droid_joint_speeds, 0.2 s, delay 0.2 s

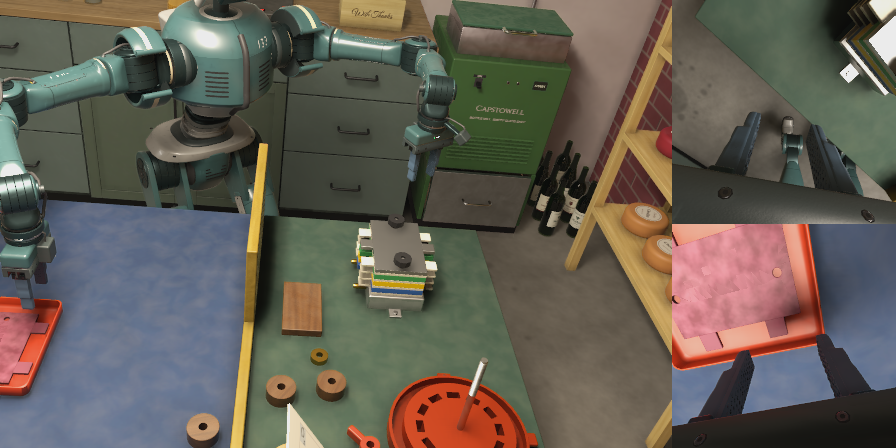R joints 104 79 -106 72 -88 86 -63, 428 -596 93, 4 -2 -100, -82 57 -5, 60. L joints 96 41 -84 80 -88 100 -145, 538 246 168, 1 0 -100, -7 -100 0, 45. Torso joints 383. Base. Camera 1430 -768 989, -60 53 -60, 59 80 11

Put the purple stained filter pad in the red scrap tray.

[0.17, 0.13, 0.19, 0.23, -0.01, 0.38, 0.12, 0.45, 0.00, 0.00, 0.00, 0.00, 0.00, 0.00, 0.00, 0.59, 0.000, 0.000, 0.000, 0.00]
